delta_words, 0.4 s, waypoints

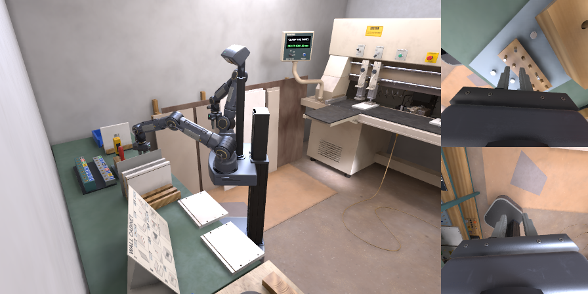R -50 791 2032, 0 100 0, 73 0 69, 34. L -539 867 1631, -1 100 0, -98 -1 20, 20. Base. Camera 946, 0 43 90, 100 1 0

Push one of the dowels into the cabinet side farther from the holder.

R right 0 L right 1 down 25 tipaway 0 B500500500
